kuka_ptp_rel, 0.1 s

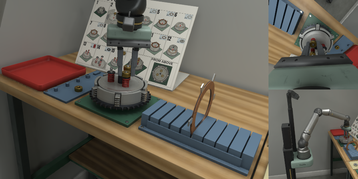R joints -38 33 -32 85 18 68 145, 580 152 108, 0 0 -100, -61 79 0, 24. Torso joints 441. Camera 23 -223 372, 77 48 -43, 55 -83 7

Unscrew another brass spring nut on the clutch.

PTP_REL {A1 1.73, A2 -0.48, A3 2.66, A4 0.00, A5 -1.61, A6 -0.28, A7 -11.04}
GRIP(0.0)
